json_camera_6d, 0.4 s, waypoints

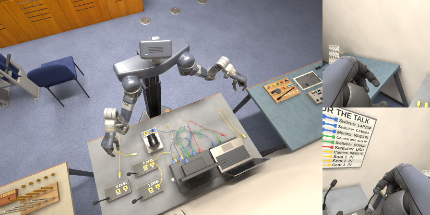R -274 268 982, 20 76 62, -36 65 -67, 18, tips 15 24 124, 15 70 126, 6 44 74, -10 40 66, -21 39 59. L 558 -129 1163, 24 74 63, -92 -3 40, 17, tips 15 -24 124, 16 -69 125, 6 -44 74, -10 -40 66, -21 -39 59. Base. Camera 1477, 0 -43 -90
{"right": {"position": [-0.274, 0.268, 0.982], "rotation": [0.912, 0.084, -0.402, -0.357, 0.647, -0.674], "gripper": 0.018, "thumb": [0.015, 0.024, 0.124], "index": [0.015, 0.070, 0.126], "middle": [0.006, 0.044, 0.074], "ring": [-0.010, 0.040, 0.066], "little": [-0.021, 0.039, 0.059]}, "left": {"position": [0.558, -0.129, 1.163], "rotation": [-0.314, 0.671, -0.672, -0.918, -0.033, 0.396], "gripper": 0.017, "thumb": [0.015, -0.024, 0.124], "index": [0.016, -0.069, 0.125], "middle": [0.006, -0.044, 0.074], "ring": [-0.010, -0.040, 0.066], "little": [-0.021, -0.039, 0.059]}, "base": [0.000, 0.000, 0.000]}

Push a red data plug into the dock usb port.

{"right": {"position": [-0.271, 0.267, 0.982], "rotation": [0.913, 0.086, -0.398, -0.356, 0.645, -0.676], "gripper": 0.018, "thumb": [0.015, 0.024, 0.124], "index": [0.015, 0.070, 0.126], "middle": [0.006, 0.044, 0.074], "ring": [-0.010, 0.041, 0.066], "little": [-0.021, 0.039, 0.059]}, "left": {"position": [0.561, -0.129, 1.164], "rotation": [-0.314, 0.670, -0.673, -0.918, -0.034, 0.394], "gripper": 0.017, "thumb": [0.015, -0.024, 0.124], "index": [0.015, -0.069, 0.125], "middle": [0.006, -0.044, 0.074], "ring": [-0.010, -0.040, 0.067], "little": [-0.022, -0.039, 0.059]}, "base": [-0.018, -0.043, -0.094]}
